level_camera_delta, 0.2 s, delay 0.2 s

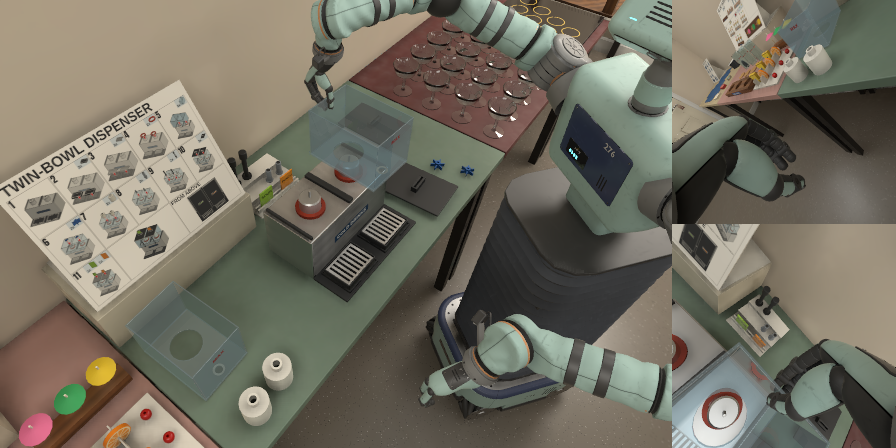R -14 680 887, 37 89 -28, -70 47 55, 2, tips 13 32 104, 17 46 105, 4 47 104. L 193 884 300, 0 100 -1, 94 0 34, 15, tips 13 -25 105, 18 -53 105, 4 -53 105. Base. Camera 1807, 1 78 62, 100 -1 0

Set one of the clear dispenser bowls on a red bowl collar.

R500510499500496499498t500511496i500489496m500493497 L500500500500500500499i500500500m500500500 B500500500
